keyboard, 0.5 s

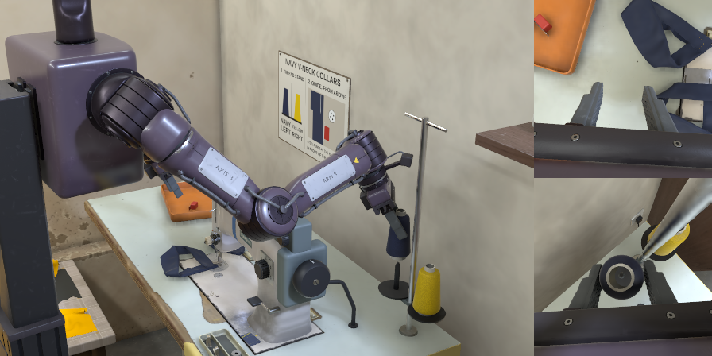R 297 718 1454, 49 87 -9, -15 -1 -99, 46. L -270 809 1895, 38 91 19, 47 -1 -88, 45. Base. Camera 1724, 0 38 93, 100 1 0

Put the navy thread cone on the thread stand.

R> d3 f1 w6 e3 x10
